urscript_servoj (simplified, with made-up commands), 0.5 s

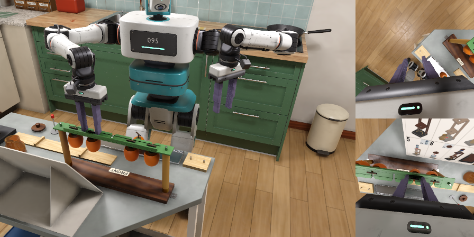R joints 99 17 -92 66 -82 94 -126, 559 -101 219, 0 0 -100, -9 -100 0, 42. L joints 121 69 -101 114 -73 102 -86, 380 329 277, 1 0 -100, 75 -66 1, 50. Torso joints 338. Base. Camera 1328 354 806, -83 -17 -53, -22 98 3
right: servoj([1.7350, 0.3031, -1.5998, 1.1531, -1.4325, 1.6493, -2.2011])
right: rq_move(171)
left: servoj([2.1177, 1.2106, -1.7609, 1.9900, -1.2657, 1.7818, -1.5029])
left: rq_move(156)
set_torso([0.338])
set_base([0.000, 0.000, 0.0000])

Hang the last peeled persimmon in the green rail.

right: servoj([1.7631, 0.2973, -1.5868, 1.1413, -1.4185, 1.6792, -2.1985])
right: rq_move(170)
left: servoj([2.1180, 1.2120, -1.7607, 1.9910, -1.2656, 1.7820, -1.5030])
set_base([0.000, 0.000, -0.0002])
